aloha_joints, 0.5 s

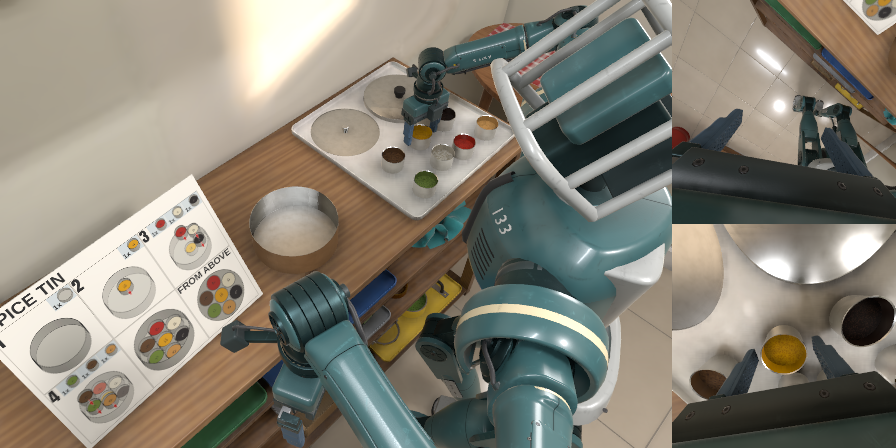R joints 74 91 -96 107 -97 69 -128, 338 -477 39, 0 -1 -100, -56 -83 0, 75. L joints 15 114 11 125 -56 97 -144, 285 350 332, 0 0 -100, 0 -100 0, 110. Torso joints 389. Base. Camera 172 581 1006, 22 -58 -79, -93 -36 0
[0.261, 1.988, 0.184, 2.180, -0.973, 1.688, -2.514, 1.00, 1.293, 1.582, -1.679, 1.861, -1.690, 1.202, -2.241, 0.69, 0.389, 0.000, 0.000, 0.000]

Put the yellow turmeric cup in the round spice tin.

[0.262, 1.988, 0.184, 2.180, -0.973, 1.688, -2.514, 1.00, 1.295, 1.582, -1.675, 1.862, -1.688, 1.207, -2.241, 0.45, 0.389, 0.000, 0.000, 0.000]
